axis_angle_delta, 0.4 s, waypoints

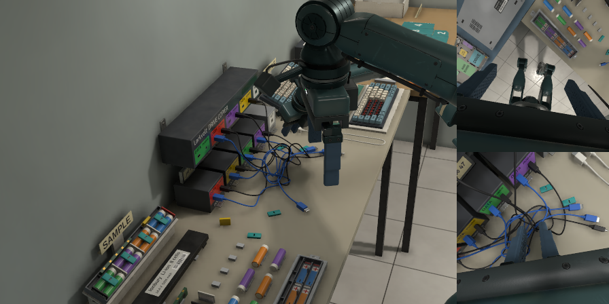R 409 -563 133, 23 -45 -86, -89 -45 0, 21. L 454 102 466, 0 0 -100, 0 -100 0, 110. Base. Camera 602 806 915, -1 -85 -52, -100 6 -7

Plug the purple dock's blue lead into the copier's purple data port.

right position: -3.4 -2.0 -0.4; rotation: 0.00 0.00 -1.00 29.1
left position: 0.0 0.0 0.0
base: 0.0 0.0 0.0
